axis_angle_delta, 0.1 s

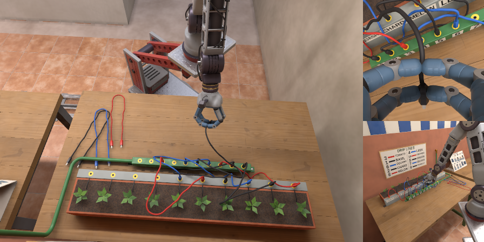R 617 -343 182, 42 -39 -82, -88 -39 -27, 0, tips 19 -8 129, 18 5 128, -18 10 131, -18 -11 131. Base. Camera 810 -716 939, -33 36 -87, 72 69 1

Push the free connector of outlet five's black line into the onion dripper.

position: -1.9 -6.6 2.5; rotation: -0.91 -0.41 0.00 12.0; thumb: 0.0 1.7 -1.3; index: 0.0 -2.5 -2.0; middle: 0.0 -3.1 -2.5; ring: 0.0 3.2 -2.5
